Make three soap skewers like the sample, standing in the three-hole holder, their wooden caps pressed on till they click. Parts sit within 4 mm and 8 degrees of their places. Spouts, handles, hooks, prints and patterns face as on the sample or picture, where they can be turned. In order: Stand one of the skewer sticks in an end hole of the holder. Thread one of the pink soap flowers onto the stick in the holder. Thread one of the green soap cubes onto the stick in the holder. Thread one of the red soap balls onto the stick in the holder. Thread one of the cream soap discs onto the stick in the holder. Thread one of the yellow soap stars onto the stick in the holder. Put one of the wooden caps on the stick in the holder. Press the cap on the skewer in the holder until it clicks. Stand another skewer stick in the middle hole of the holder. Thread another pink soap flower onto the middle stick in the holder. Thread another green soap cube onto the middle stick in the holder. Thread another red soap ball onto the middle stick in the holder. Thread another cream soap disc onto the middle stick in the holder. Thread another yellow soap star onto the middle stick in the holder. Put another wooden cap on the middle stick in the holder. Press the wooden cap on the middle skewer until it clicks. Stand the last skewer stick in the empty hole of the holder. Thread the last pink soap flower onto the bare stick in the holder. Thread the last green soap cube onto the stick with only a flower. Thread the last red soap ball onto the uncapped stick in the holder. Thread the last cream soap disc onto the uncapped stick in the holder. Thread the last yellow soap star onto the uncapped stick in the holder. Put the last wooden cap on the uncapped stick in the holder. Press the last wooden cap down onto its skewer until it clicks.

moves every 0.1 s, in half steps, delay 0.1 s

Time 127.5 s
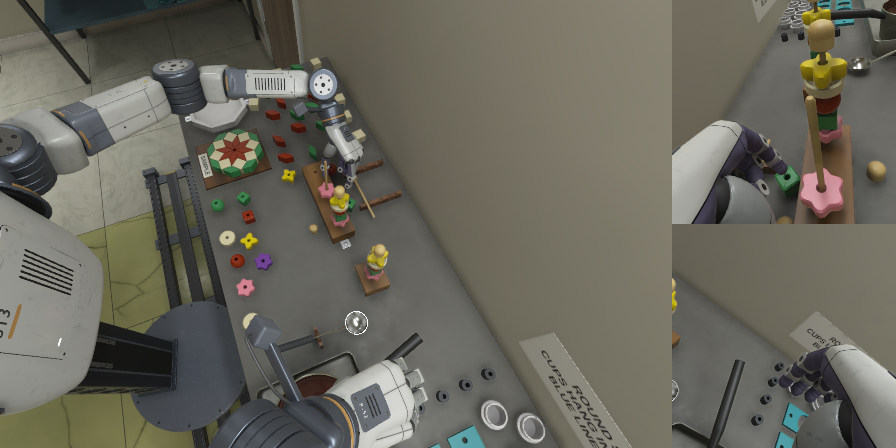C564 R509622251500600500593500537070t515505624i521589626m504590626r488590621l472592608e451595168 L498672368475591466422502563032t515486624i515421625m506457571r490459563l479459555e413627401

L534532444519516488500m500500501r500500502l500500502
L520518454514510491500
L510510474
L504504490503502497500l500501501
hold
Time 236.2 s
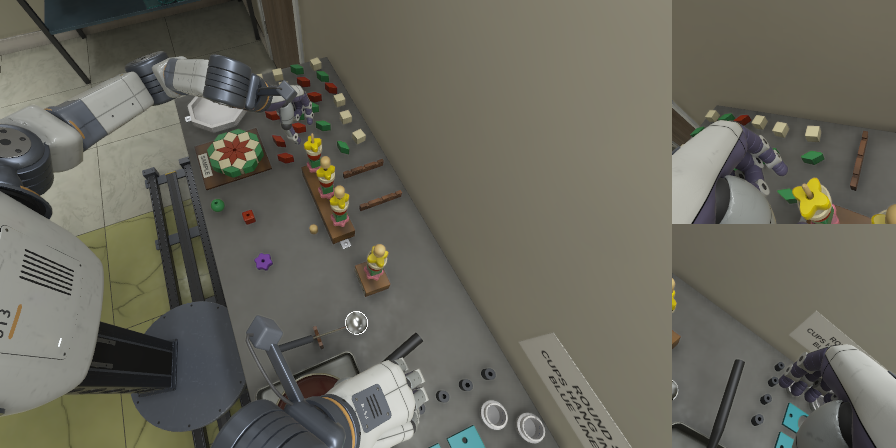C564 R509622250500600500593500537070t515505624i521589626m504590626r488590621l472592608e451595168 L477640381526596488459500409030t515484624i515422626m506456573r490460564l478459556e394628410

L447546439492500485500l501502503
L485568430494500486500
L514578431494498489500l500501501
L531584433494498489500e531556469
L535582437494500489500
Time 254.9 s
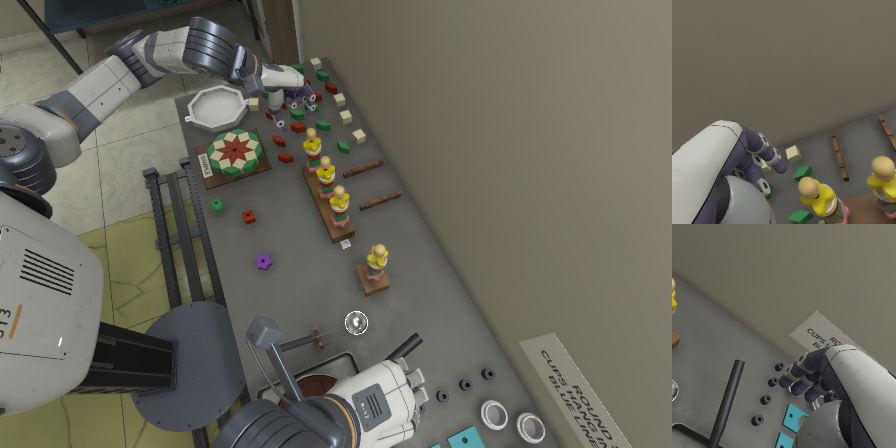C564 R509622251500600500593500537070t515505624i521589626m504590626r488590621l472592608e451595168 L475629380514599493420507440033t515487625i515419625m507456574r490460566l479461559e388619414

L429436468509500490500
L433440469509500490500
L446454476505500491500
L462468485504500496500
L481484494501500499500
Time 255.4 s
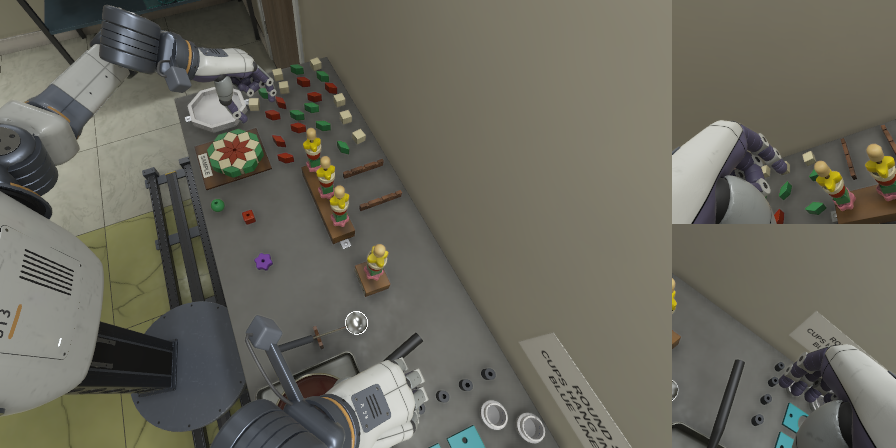C564 R509622250500600500593500537070t515505624i521589626m504590626r488590621l472592608e451595168 L460615373523597500422519441034t515487625i515419625m507456574r490460566l479461559e384613416

hold
hold
hold
hold
hold
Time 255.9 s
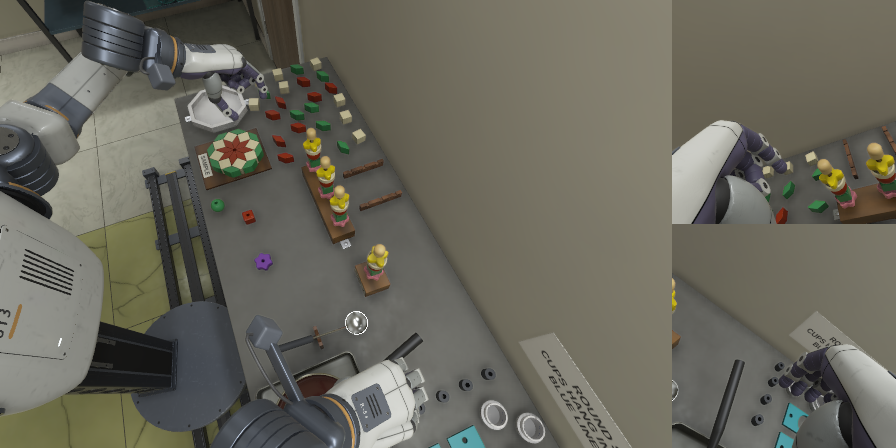C564 R509622251500600500593500537070t515505624i521589626m504590626r488590621l472592608e451595168 L456612372525597501422521441034t515487625i515419625m507456574r490460566l479461559e384612416

hold
hold
hold
hold
hold
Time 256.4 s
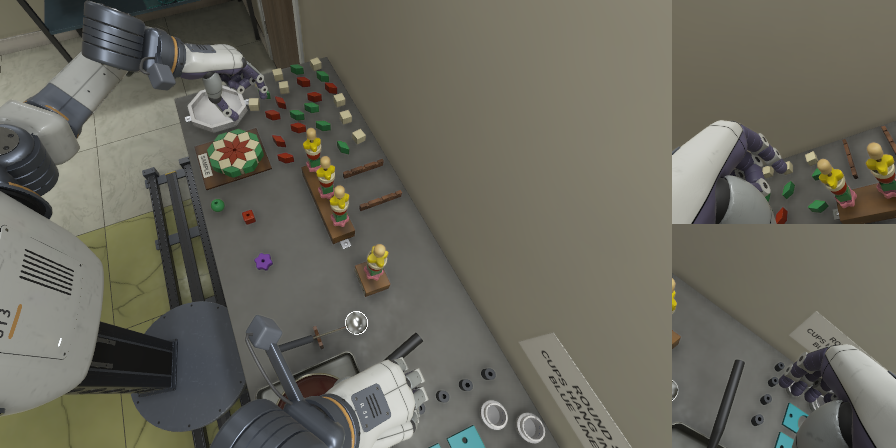C564 R509622251500600500593500537070t515505624i521589626m504590626r488590621l472592608e451595168 L456612372525597501422520441034t515487625i515419625m507456574r490460566l479461559e384612416

done
